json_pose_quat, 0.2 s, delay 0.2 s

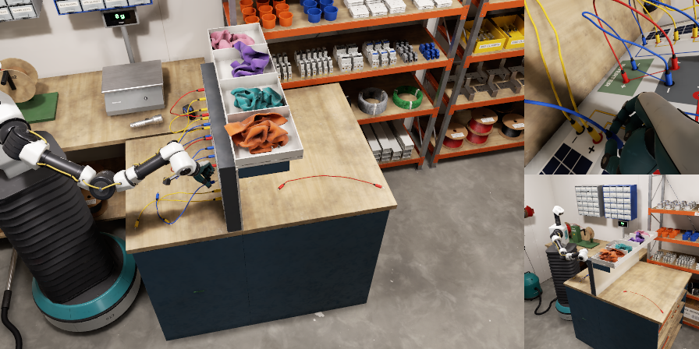R 564 -575 170, 37 -45 -81, 47 85 -26, 1, tips 16 35 106, 18 57 109, 7 45 62, -10 43 56, -22 42 51. Base. Camera -56 -1807 1691, 39 55 -73, 80 -60 -3
{"arm": {"position": [0.564, -0.575, 0.170], "rotation": [0.242, 0.201, 0.930, -0.191], "gripper": 0.001, "thumb": [0.016, 0.035, 0.106], "index": [0.018, 0.057, 0.109], "middle": [0.007, 0.045, 0.062], "ring": [-0.010, 0.043, 0.056], "little": [-0.022, 0.042, 0.051]}, "base": [0.000, 0.000, 0.000]}

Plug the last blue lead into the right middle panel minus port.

{"arm": {"position": [0.573, -0.581, 0.170], "rotation": [0.236, 0.200, 0.932, -0.190], "gripper": 0.000, "thumb": [0.018, 0.047, 0.100], "index": [0.021, 0.046, 0.101]}}
